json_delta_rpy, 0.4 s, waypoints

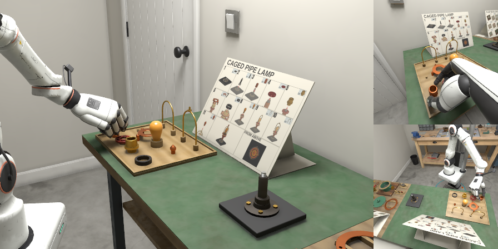R 290 517 47, 15 59 -80, 97 -25 0, 25, tips 21 34 176, 21 99 178, 9 62 105, -14 57 94, -30 56 85. Camera 477 -853 554, 5 94 -35, 100 -6 -1

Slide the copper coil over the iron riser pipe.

{"arm": {"position": {"x": 0.2, "y": 0.1, "z": -0.9}, "grip": 0.13, "thumb": {"thumb_x": 0.0, "thumb_y": 5.0, "thumb_z": 0.0}, "index": {"index_x": 0.0, "index_y": -5.7, "index_z": 0.0}, "middle": {"middle_x": -0.1, "middle_y": 0.1, "middle_z": 0.3}, "ring": {"ring_x": -0.1, "ring_y": 0.0, "ring_z": 0.2}, "little": {"little_x": -0.3, "little_y": 0.0, "little_z": 0.2}}}
